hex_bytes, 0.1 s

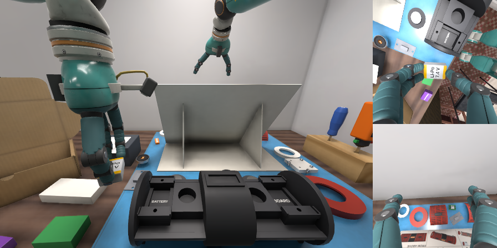R 116 -42 618, 0 70 71, 100 0 0, 126, tips 0 -75 146, 12 74 147, -12 74 147. L -123 125 175, 0 100 0, 35 0 -94, 41, tips 0 30 145, 12 -29 146, -12 -29 147. Base. Head -9 19. Camera 1082, 0 32 95, 100 0 0

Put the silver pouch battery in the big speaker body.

8008008008008008000008008008008008008008008008008FE84E7B9800801941CA6800800800800800800800800800800800800800800
